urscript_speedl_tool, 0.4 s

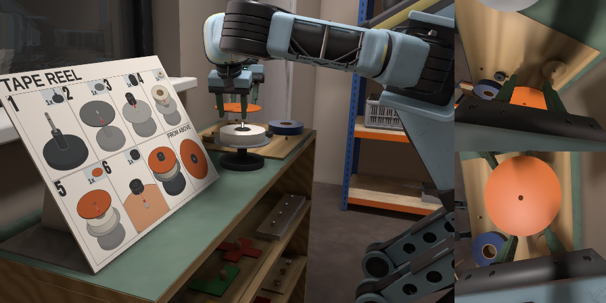R 52 248 1323, -9 94 -33, -96 1 26, 53. L 17 247 1186, 8 94 32, -97 0 26, 53. Base. Camera 339, 0 29 96, 100 -1 0

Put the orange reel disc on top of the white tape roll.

speedl(in_tool([0.212, -0.049, -0.003, 0.02, -0.01, -0.09]), a=5) # right
rq_move(132) # right
speedl(in_tool([0.160, -0.061, -0.139, -0.02, -0.02, -0.10]), a=5) # left
rq_move(132) # left
set_base([0.000, 0.000, 0.000])
